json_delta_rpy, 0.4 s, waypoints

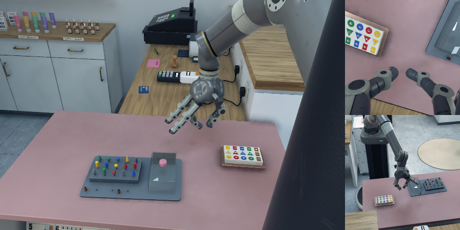R 666 292 149, 0 0 -100, -48 88 0, 13, tips 0 -20 176, 30 120 161, 0 17 178, -30 120 161. Base. Camera -130 200 697, 81 21 -55, 26 -97 1

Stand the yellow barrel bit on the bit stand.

{"arm": {"position": {"x": -0.6, "y": 0.3, "z": 0.3}, "grip": 0.10, "thumb": {"thumb_x": 0.0, "thumb_y": -0.4, "thumb_z": 0.4}, "index": {"index_x": 0.0, "index_y": 4.8, "index_z": -4.2}, "middle": {"middle_x": 0.0, "middle_y": 1.4, "middle_z": 0.4}, "ring": {"ring_x": 0.0, "ring_y": 4.8, "ring_z": -4.2}}, "base": {"forward": 5.3, "left": 0.1, "turn_left": 2.6}}
